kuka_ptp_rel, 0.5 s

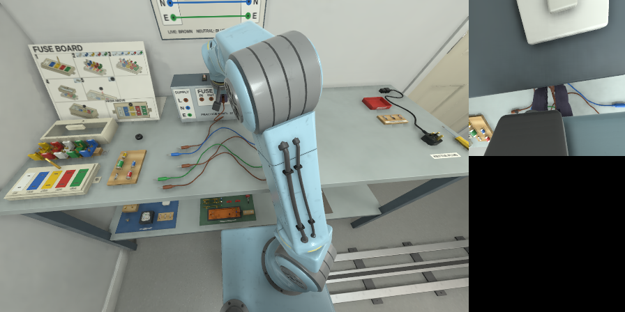R joints -44 23 -33 91 -7 57 -4, 591 176 970, 37 0 -93, 0 -100 0, 10. Torso joints 349. Camera 13 178 1330, 62 -5 -78, -9 -100 0

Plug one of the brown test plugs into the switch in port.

PTP_REL {A1 -2.32, A2 -0.72, A3 -2.39, A4 1.40, A5 0.92, A6 -0.38, A7 -0.61}
GRIP(0.0)
